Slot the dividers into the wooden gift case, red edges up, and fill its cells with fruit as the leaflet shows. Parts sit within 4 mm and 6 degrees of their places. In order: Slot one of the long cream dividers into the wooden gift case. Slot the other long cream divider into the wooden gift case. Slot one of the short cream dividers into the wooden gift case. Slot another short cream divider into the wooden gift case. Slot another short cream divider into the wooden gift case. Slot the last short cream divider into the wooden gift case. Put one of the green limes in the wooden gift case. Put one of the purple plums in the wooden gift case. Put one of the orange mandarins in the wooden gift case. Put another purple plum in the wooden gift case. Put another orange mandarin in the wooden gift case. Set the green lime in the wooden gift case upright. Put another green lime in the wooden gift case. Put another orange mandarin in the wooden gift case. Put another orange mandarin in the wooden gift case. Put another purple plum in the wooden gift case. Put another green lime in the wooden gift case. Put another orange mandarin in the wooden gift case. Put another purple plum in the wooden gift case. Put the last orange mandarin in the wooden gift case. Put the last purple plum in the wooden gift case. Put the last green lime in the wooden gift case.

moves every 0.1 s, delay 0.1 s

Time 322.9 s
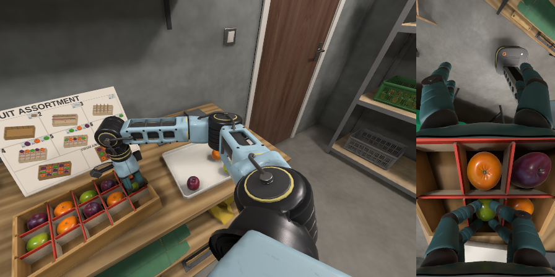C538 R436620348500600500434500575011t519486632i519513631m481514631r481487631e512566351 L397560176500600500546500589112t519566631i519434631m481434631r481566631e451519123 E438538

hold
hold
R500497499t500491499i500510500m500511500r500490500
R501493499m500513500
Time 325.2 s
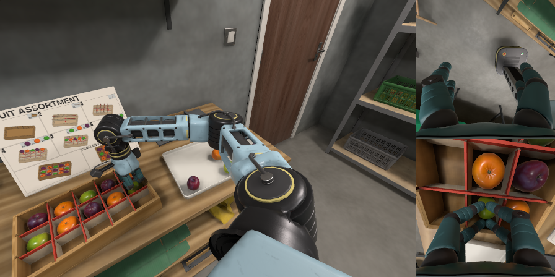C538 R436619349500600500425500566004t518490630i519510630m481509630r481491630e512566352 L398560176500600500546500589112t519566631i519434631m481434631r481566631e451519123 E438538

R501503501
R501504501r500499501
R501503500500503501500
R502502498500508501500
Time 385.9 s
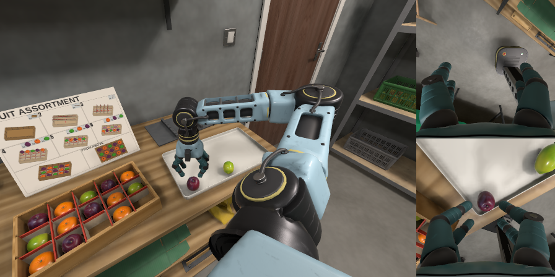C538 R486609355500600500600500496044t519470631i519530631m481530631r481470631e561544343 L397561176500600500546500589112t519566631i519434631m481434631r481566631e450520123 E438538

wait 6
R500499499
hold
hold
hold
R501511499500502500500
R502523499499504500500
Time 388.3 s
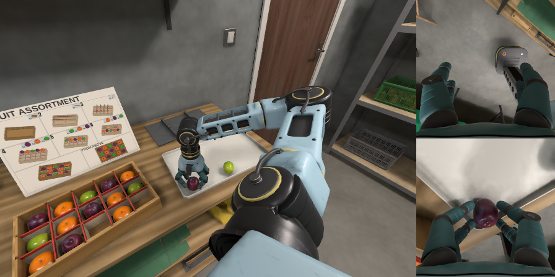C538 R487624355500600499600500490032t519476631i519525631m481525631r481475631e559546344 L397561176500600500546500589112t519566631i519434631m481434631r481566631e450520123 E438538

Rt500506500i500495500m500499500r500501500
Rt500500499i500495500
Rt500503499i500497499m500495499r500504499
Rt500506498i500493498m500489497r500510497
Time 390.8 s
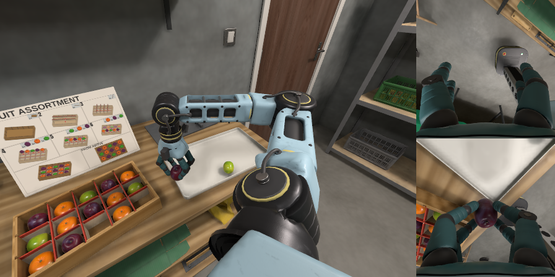C538 R472603348500600500592500461022t519481631i519519631m481522631r481479631e546553350 L397560176500600500546500589112t519566631i519434631m481434631r481566631e450519123 E438538

R458500478500526500500
R458501478500526500500
R459503480501525500500e452517505
R462506481501522501500e456514502
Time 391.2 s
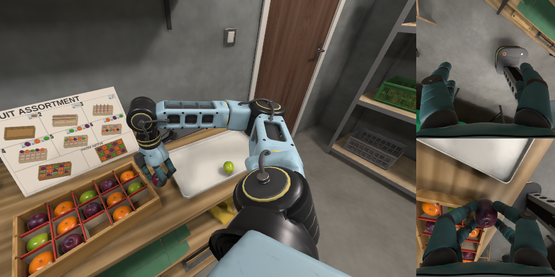C538 R459603341501600500577499437022t519481631i519519631m481522631r481479631e531559353 L397560176500600500546500589112t519566631i519434631m481434631r481566631e451519123 E438538

R467509483501515501500e463511500
R473512485
R482509490
hold
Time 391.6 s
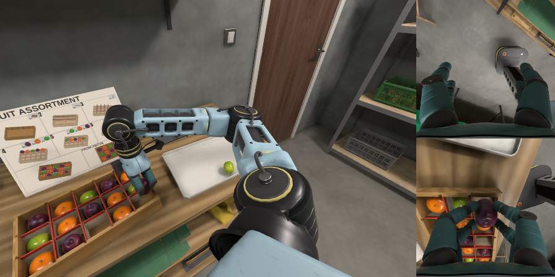C538 R448607336501600500566500425022t519481631i519519631m481522631r481479631e521563353 L398561176500600500546500589112t519566631i519434631m481434631r481566631e451520123 E438538

hold
R500500499
hold
hold
hold
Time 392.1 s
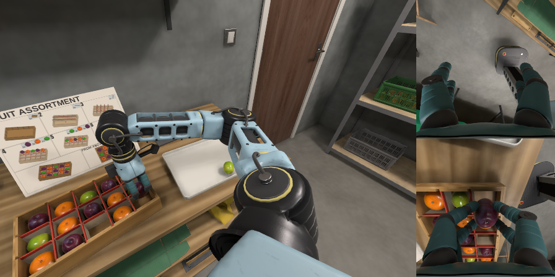C538 R447608335500600500566500425022t519481631i519519631m481522631r481479631e520563353 L397561176500600500546500589112t519566631i519434631m481434631r481566631e451520123 E438538

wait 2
R501507501
R500516502499501500500
R500522502
R501524501
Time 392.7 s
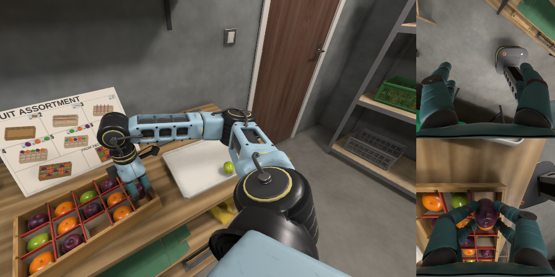C538 R447611336501600500565500424022t519481631i519519631m481522631r481479631e521565353 L397561176500600500546500589112t519566631i519434631m481434631r481566631e451520123 E438538

R501522500
R501518500t500505499i500492498m500489497r500510497
R501511500t500502499i500497499m500496499r500504499
Rt500499500i500501500m500501500r500499500
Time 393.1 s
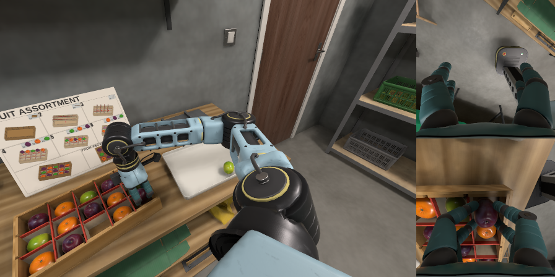C538 R447618336501600500565499424022t519481631i519520631m481522631r481478631e521566352 L398561176500600500546500589112t519566631i519434631m481434631r481566631e451520123 E438538

Rt500497500i500503500m500503500r500497500
hold
hold
Rt500498500i500501500r500501500
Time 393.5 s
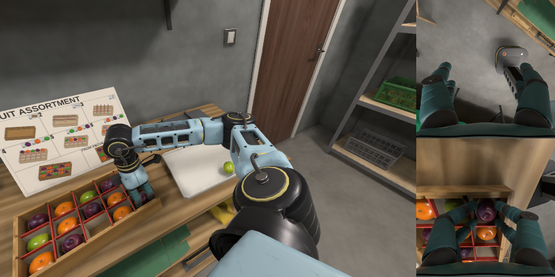C538 R447618336500600500565499424028t519478631i519522631m481525631r481475631e521566353 L397561176500600500546500589112t519566631i519434631m481434631r481566631e451520123 E438538

Ri500501500r500501500
Rt500498500i500501500m500499500
Ri500501500
Ri500501500
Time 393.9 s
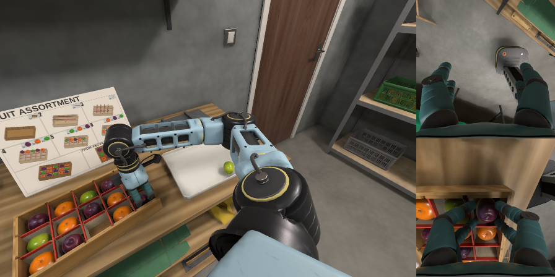C538 R447618336500600500565499424031t519476631i519523631m481524631r481476631e521566352 L397561176500600500546500589112t519566631i519434631m481434631r481566631e451520123 E438538

hold
hold
hold
hold
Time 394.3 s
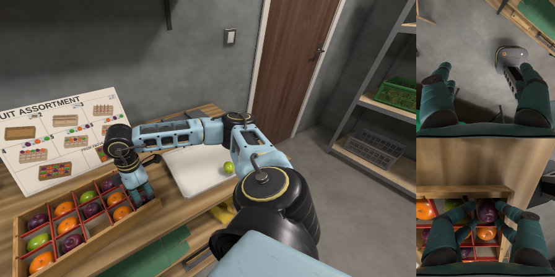C538 R447618336500600500565499424032t519476631i519524631m481524631r481476631e521566352 L397561176500600500546500589112t519566631i519434631m481434631r481566631e451520123 E438538

R501500499t500511500i500489500m500489500r500511500
R501500498t500503499i500496499m500495499r500505499
Rt500503500i500497500m500496500r500504500
R500500497t499504500i500496500r500505500
R500500497t500504500r500504500
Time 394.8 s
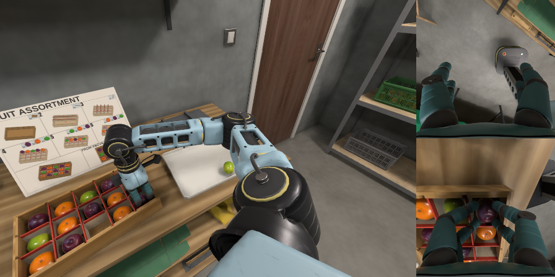C538 R447618335500600500565499424020t519482631i519518631m481518631r481483631e521566353 L397561176500600500546500589112t519566631i519434631m481434631r481566631e451520123 E438538

R500499497500500501500t500504500r500504500
R500499497m500496499r500502499
R500499497t500504499i500494498m500491498r500507498
R501501497t500501500i500499500m500498500r500501500
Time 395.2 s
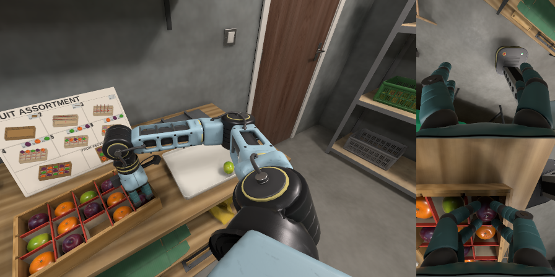C538 R446618334500600500565500424012t519486631i519514631m481515631r481487630e521567352 L397561176500600500546500589112t519566631i519434631m481434631r481566631e451520123 E438538

R501504498t500503499i500494498m500495498r500506498
R501505499t500499500i500500501m500500501r500499500
R501505499t500503499i500495498m500495498r500504498
R501503501t500503499i500494498m500495498r500506498
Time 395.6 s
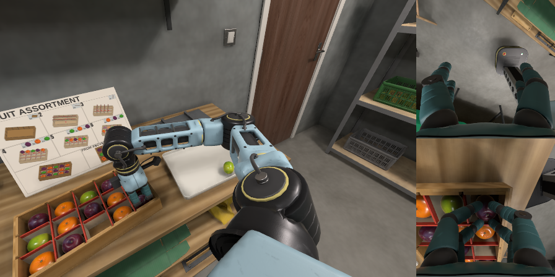C538 R446619334499600500565500424008t519487630i519512630m481512630r481488630e521567353 L397561176500600500546500589112t519566631i519434631m481434631r481566631e451520123 E438538

R502502502m500495498
R502501504
R503501505
R503501505501500500500
